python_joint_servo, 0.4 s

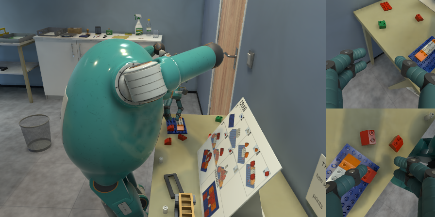R joints 117 -3 -96 83 116 -90 -108, 238 98 885, -14 -46 -88, -84 -42 35, 42, tips 0 -30 145, 12 29 146, -12 29 147. L joints -5 60 31 118 103 -74 48, 377 365 969, 46 -62 -64, -81 -59 -1, 45, tips 0 31 146, 12 -31 146, -12 -30 147. Torso joints 466. Base. Camera -91 -897 1422, 25 87 -43, 97 -26 2
right.servo_j([2.041, -0.048, -1.668, 1.445, 2.026, -1.567, -1.882])
right.gripper.move(0.042)
right.move_thumb(0.000, -0.030, 0.145)
right.move_index(0.012, 0.029, 0.146)
right.move_middle(-0.012, 0.029, 0.147)
left.servo_j([-0.090, 1.046, 0.549, 2.062, 1.791, -1.294, 0.830])
left.gripper.move(0.045)
left.move_thumb(0.000, 0.031, 0.146)
left.move_index(0.012, -0.031, 0.146)
left.move_middle(-0.012, -0.030, 0.147)
torso.move(0.466)
base.move(0.000, 0.000, 0.000)

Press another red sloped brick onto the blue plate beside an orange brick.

right.servo_j([2.005, -0.036, -1.674, 1.388, 2.102, -1.599, -1.772])
left.servo_j([-0.091, 1.047, 0.551, 2.063, 1.792, -1.295, 0.829])
left.move_middle(-0.012, -0.031, 0.147)
